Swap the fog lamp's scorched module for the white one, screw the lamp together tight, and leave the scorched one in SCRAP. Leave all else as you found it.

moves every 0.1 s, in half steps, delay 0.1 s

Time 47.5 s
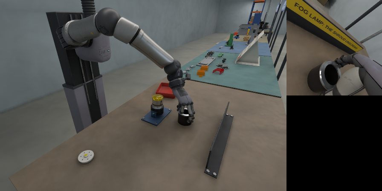C527 R543587379500600500535500406073t513496605i520582606m505581605r491534553e472500397

R499488501r500500502
R499470501r500500502
R499448501500504497500t500501500
R497430503500510489500
R494420503500516480500
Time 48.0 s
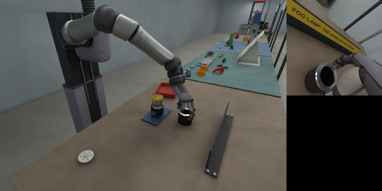C527 R543581379502600500534499406072t513497605i520581606m505582605r491534555e470496397

R491416506500524469500
R479420510499528465500
R462432518500530463500
R443450525500530460500
R430468532500530460500
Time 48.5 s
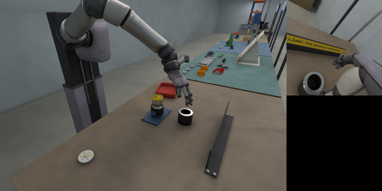C527 R539567381524597498515494401072t513497605i520581606m505582605r491534555e463483395

R422484537500530460500
R419492537500530460500
R418498539500530460500e470482487
R418500539500530460500
R419502540500530460500
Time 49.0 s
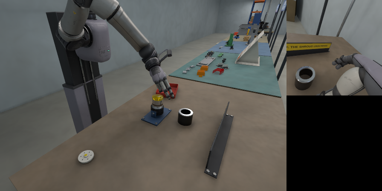C527 R524564388549587490493492401072t513497605i520581606m505582605r491534555e456477393

R420502539500530460500
R423508539500532460500
R429518536500532460500
R453532526502528465500
R491544511500520475500
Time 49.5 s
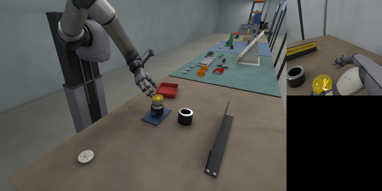C527 R511566394565573479473497404072t513497605i520581606m505582605r491534555e456479392

R523550497
R538548490
R533536490500502497500
R520520495
hold
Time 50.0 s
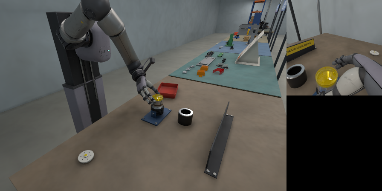C527 R515575393570567475466500406072t513497605i520581606m505582605r491534555e464488393

hold
R501500501
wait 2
Rt500504500i500497500m500495500
Ri500496500
Rt500504500i500496500m500495500
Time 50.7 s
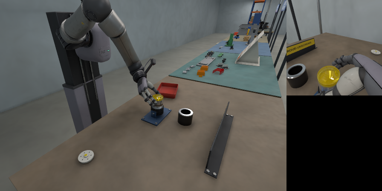C527 R515575393570567475466500406065t513500605i520579606m505578605r491534555e464489393

Rt500504500i500496500m500495500
Rt500504500i500496500m500495500
Rt500504500i500496500m500495500
Rt500504500i500496500m500495500
Rt500504500i500496500m500495500
